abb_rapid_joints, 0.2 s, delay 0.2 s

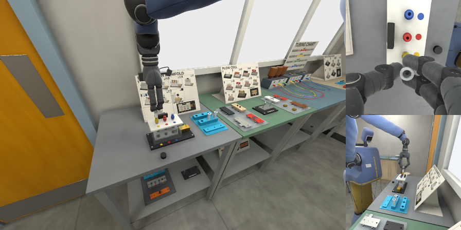R joints 137 15 -108 111 -68 41 -14, 605 66 1108, -1 0 -100, -94 -35 2, 0, tips 0 -11 175, 15 8 177, -15 9 177. Torso joints 542. Base. Head -1 34. Camera 143 -5 1376, 82 -2 -57, -2 -100 0
MoveAbsJ [136.9,14.7,-108.5,110.6,-68.4,41.0,-14.5], vmax, fine, tool0;
g_MoveTo 0.0;
Set_thumb [0.0,-11.5,175.4];
Set_index [15.2,7.8,177.1];
Set_middle [-15.2,8.6,177.1];
Set_torso [542.2];
Set_base [0.0,0.0,0.0];
Set_head [-1.3,34.3];

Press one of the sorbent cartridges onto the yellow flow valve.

MoveAbsJ [136.1,14.7,-108.5,111.2,-68.0,40.0,-13.9], vmax, fine, tool0;
Set_thumb [0.0,1.4,169.5];
Set_index [15.2,-2.0,173.3];
Set_middle [-15.2,-2.1,173.4];
Set_base [0.0,0.1,0.0];
Set_head [-1.2,34.3];
